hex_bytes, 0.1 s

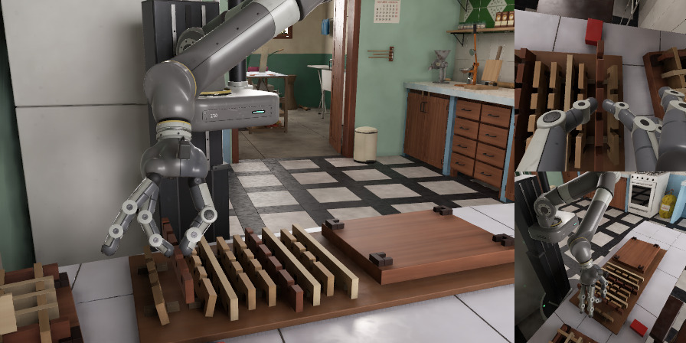R -135 316 722, 5 89 -44, -96 -8 -27, 6, tips 0 -16 175, 30 105 171, 0 13 177, -30 105 171. Base. Camera 415, 0 26 97, 100 0 0

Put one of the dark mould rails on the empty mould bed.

83676A74384780E736FFF8008277F38007E78038007CC7E68007E7804800800800
